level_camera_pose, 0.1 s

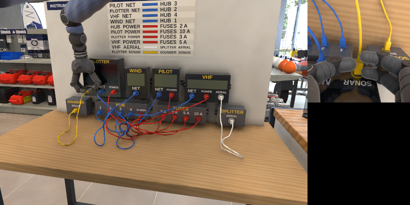R -332 261 1093, 4 98 18, -98 0 20, 6, tips 0 -16 159, 15 11 159, -15 15 160. Base. Camera 413, 0 28 96, 100 0 0
R417565523504598518402500520006t500500500i500500500m500500500 B500500500

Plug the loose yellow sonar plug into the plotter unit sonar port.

R418566526504598518402500520000t500522484i500483490m500479489
